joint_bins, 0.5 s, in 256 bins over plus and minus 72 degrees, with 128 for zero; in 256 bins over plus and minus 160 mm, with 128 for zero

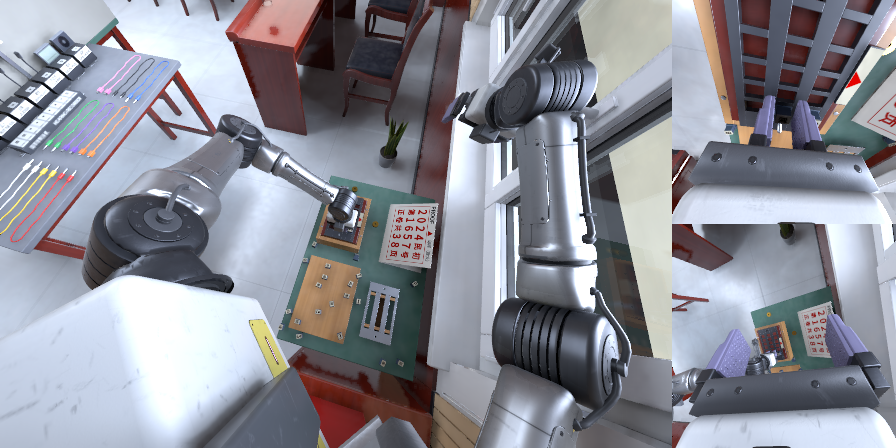R joints 79 -12 -59 57 56 -77 28, 633 205 517, 35 45 -82, 57 -80 -19, 94. L joints 40 55 -84 105 52 -65 -82, 375 295 98, 0 0 -100, 66 -75 0, 24. Torso joints 510. Base. Head 57 68. Camera 191 48 874, 20 31 -93, 84 -54 0

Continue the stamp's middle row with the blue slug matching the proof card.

128 128 128 129 128 128 128 255 127 126 134 145 125 113 166 76 128 128 128 128 128 128
